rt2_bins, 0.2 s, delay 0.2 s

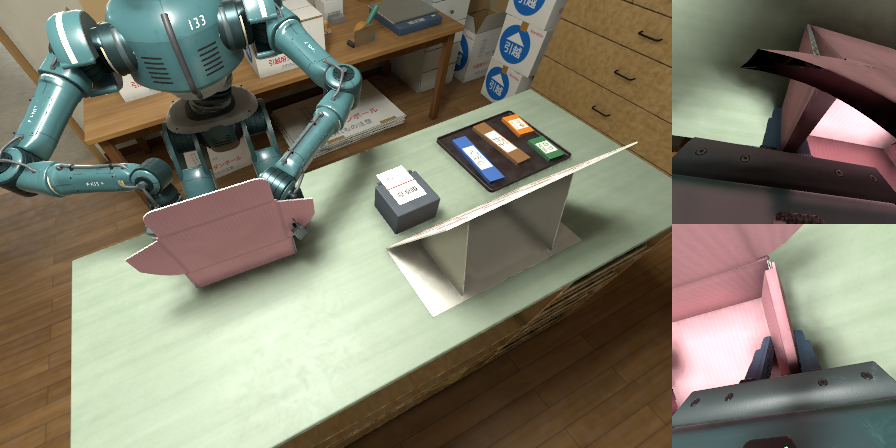R 498 -109 33, 34 1 -94, 2 -100 0, 31. L 466 115 25, -36 -2 -93, 4 -100 0, 9. Base. Camera 1021 105 695, -58 16 -80, 33 94 -6

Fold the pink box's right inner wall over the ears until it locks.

0 128 127 128 128 128 128 253 128 128 128 128 128 128 255 128 128 128
